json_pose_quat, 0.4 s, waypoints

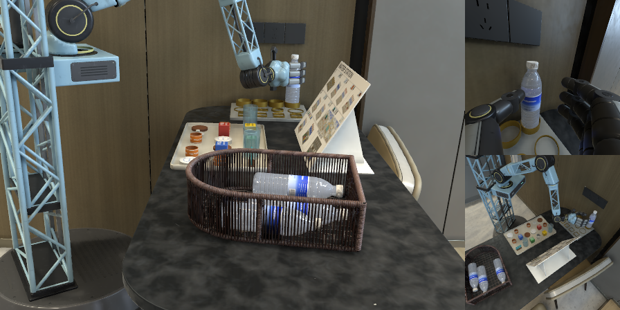R 927 -34 183, 92 39 -4, 39 -92 3, 66, tips 0 -46 175, 30 44 178, 0 44 178, -30 43 178. Base. Camera -353 -1631 523, 50 80 -33, 85 -53 2
{"arm": {"position": [0.927, -0.034, 0.183], "rotation": [0.127, -0.705, -0.154, -0.680], "gripper": 0.066, "thumb": [0.000, -0.046, 0.175], "index": [0.030, 0.044, 0.178], "middle": [0.000, 0.044, 0.178], "ring": [-0.030, 0.043, 0.178]}, "base": [0.000, 0.000, 0.000]}

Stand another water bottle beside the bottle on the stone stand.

{"arm": {"position": [0.833, -0.152, 0.202], "rotation": [-0.042, -0.803, -0.100, -0.586], "index": [0.030, 0.045, 0.178], "ring": [-0.030, 0.044, 0.178]}}
